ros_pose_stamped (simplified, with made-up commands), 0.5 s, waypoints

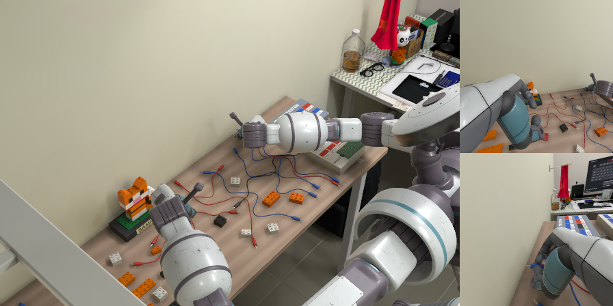R 903 -161 39, 64 -1 -77, -1 -100 0, 0, tips 24 45 133, 27 70 136, 8 56 78. L 637 398 278, 0 -58 -82, -100 0 0, 8, tips 25 -38 133, 26 -78 135, 9 -54 93. Camera -244 1157 1560, 50 -54 -68, -74 -67 -1
right_pose: {position: {x: 0.9026, y: -0.1610, z: 0.0389}, orientation: {x: 0.940, y: -0.005, z: 0.342, w: 0.003}}
right_gripper: {position: 0.0000}
right_thumb: {thumb_x: 0.0241, thumb_y: 0.0446, thumb_z: 0.1332}
right_index: {index_x: 0.0275, index_y: 0.0700, index_z: 0.1356}
right_middle: {middle_x: 0.0084, middle_y: 0.0561, middle_z: 0.0784}
left_pose: {position: {x: 0.6372, y: 0.3981, z: 0.2781}, orientation: {x: 0.672, y: -0.676, z: 0.214, w: 0.212}}
left_gripper: {position: 0.0077}
left_thumb: {thumb_x: 0.0246, thumb_y: -0.0379, thumb_z: 0.1329}
left_index: {index_x: 0.0262, index_y: -0.0778, index_z: 0.1352}
left_middle: {middle_x: 0.0086, middle_y: -0.0543, middle_z: 0.0930}

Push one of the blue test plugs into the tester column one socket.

right_pose: {position: {x: 0.8875, y: -0.1795, z: 0.1082}, orientation: {x: 0.949, y: 0.203, z: 0.214, w: 0.114}}
right_thumb: {thumb_x: 0.0245, thumb_y: 0.0486, thumb_z: 0.1318}
right_index: {index_x: 0.0281, index_y: 0.0661, index_z: 0.1333}
right_middle: {middle_x: 0.0085, middle_y: 0.0553, middle_z: 0.0791}
left_pose: {position: {x: 0.6374, y: 0.3980, z: 0.2781}, orientation: {x: 0.672, y: -0.676, z: 0.214, w: 0.212}}
left_gripper: {position: 0.0084}
left_thumb: {thumb_x: 0.0244, thumb_y: -0.0373, thumb_z: 0.1332}
left_index: {index_x: 0.0263, index_y: -0.0783, index_z: 0.1359}
left_middle: {middle_x: 0.0085, middle_y: -0.0544, middle_z: 0.0936}
